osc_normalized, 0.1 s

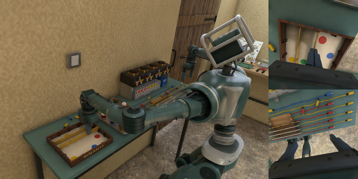R 357 -302 177, 0 -1 -100, 0 -100 1, 110. L 460 505 44, 0 1 -100, -100 1 0, 1. Base. Camera -226 1010 731, 56 -69 -45, -74 -67 10

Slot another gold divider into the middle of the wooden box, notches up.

[0.000, 0.000, 0.000, 0.000, 0.000, 0.000, -1.00, -0.001, 0.000, -0.014, 0.000, 0.000, 0.000, 1.00, 0.000, 0.000, 0.000]
